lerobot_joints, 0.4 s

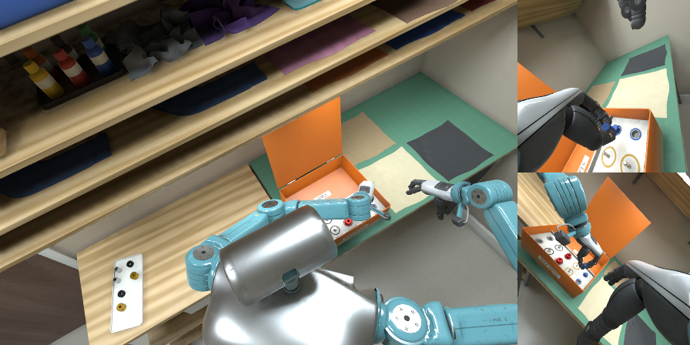R joints 88 77 -74 106 105 -64 -24, 471 -327 262, 0 0 -100, 63 78 0, 96, tips 15 -12 123, 21 106 124, 4 106 125. L joints 64 -14 -74 74 8 -86 80, 517 -165 143, 16 -13 -98, -99 -3 -15, 9, tips 15 -33 124, 21 -58 125, 4 -57 125. Torso joints 307. Base. Camera -56 -77 1178, 48 29 -83, 29 -94 -16
{"right_j1.pos": 88.2, "right_j2.pos": 76.5, "right_j3.pos": -73.5, "right_j4.pos": 106.0, "right_j5.pos": 104.7, "right_j6.pos": -63.8, "right_j7.pos": -24.2, "right_grip.pos": 100, "right_thumb_x.pos": 15.0, "right_thumb_y.pos": -12.0, "right_thumb_z.pos": 123.1, "right_index_x.pos": 21.2, "right_index_y.pos": 105.6, "right_index_z.pos": 124.3, "right_middle_x.pos": 4.0, "right_middle_y.pos": 106.3, "right_middle_z.pos": 125.3, "left_j1.pos": 64.4, "left_j2.pos": -14.1, "left_j3.pos": -74.0, "left_j4.pos": 73.8, "left_j5.pos": 8.0, "left_j6.pos": -85.5, "left_j7.pos": 80.5, "left_grip.pos": 10, "left_thumb_x.pos": 14.7, "left_thumb_y.pos": -33.1, "left_thumb_z.pos": 123.9, "left_index_x.pos": 20.9, "left_index_y.pos": -57.8, "left_index_z.pos": 125.0, "left_middle_x.pos": 4.4, "left_middle_y.pos": -57.3, "left_middle_z.pos": 125.3, "t1.pos": 307.2, "forward.pos": 0.0, "left.pos": 0.0, "turn_left.pos": 0.0}

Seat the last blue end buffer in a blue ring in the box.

{"right_j1.pos": 88.2, "right_j2.pos": 76.5, "right_j3.pos": -73.4, "right_j4.pos": 106.0, "right_j5.pos": 104.8, "right_j6.pos": -63.9, "right_j7.pos": -24.2, "right_grip.pos": 100, "right_thumb_x.pos": 15.0, "right_thumb_y.pos": -12.0, "right_thumb_z.pos": 123.1, "right_index_x.pos": 21.2, "right_index_y.pos": 105.6, "right_index_z.pos": 124.3, "right_middle_x.pos": 4.0, "right_middle_y.pos": 106.3, "right_middle_z.pos": 125.3, "left_j1.pos": 69.3, "left_j2.pos": -21.1, "left_j3.pos": -85.5, "left_j4.pos": 55.1, "left_j5.pos": 15.5, "left_j6.pos": -72.3, "left_j7.pos": 88.5, "left_grip.pos": 0, "left_thumb_x.pos": 16.5, "left_thumb_y.pos": -51.7, "left_thumb_z.pos": 117.9, "left_index_x.pos": 20.4, "left_index_y.pos": -46.0, "left_index_z.pos": 120.3, "left_middle_x.pos": 4.2, "left_middle_y.pos": -51.3, "left_middle_z.pos": 122.7, "t1.pos": 306.6, "forward.pos": -0.1, "left.pos": 0.0, "turn_left.pos": 0.0}
